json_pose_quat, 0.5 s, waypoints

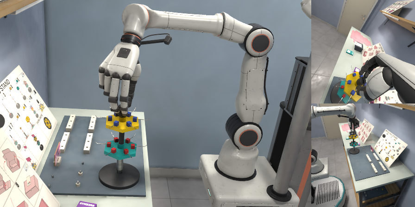R 528 139 285, 0 2 -100, 36 93 2, 38, tips 22 37 177, 34 96 178, 9 96 178, -14 57 94, -30 55 85. Base. Camera 543 1111 721, -11 -91 -40, -99 8 9
{"arm": {"position": [0.528, 0.139, 0.285], "rotation": [0.000, -0.183, -0.983, -0.009], "gripper": 0.038, "thumb": [0.022, 0.037, 0.177], "index": [0.034, 0.096, 0.178], "middle": [0.009, 0.096, 0.178], "ring": [-0.014, 0.057, 0.094], "little": [-0.030, 0.055, 0.085]}, "base": [0.000, 0.000, 0.000]}

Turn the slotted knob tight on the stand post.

{"arm": {"position": [0.530, 0.138, 0.284], "rotation": [0.012, 0.134, -0.991, -0.011], "gripper": 0.039, "thumb": [0.022, 0.036, 0.177], "index": [0.034, 0.097, 0.178], "middle": [0.009, 0.097, 0.178], "little": [-0.030, 0.055, 0.084]}}
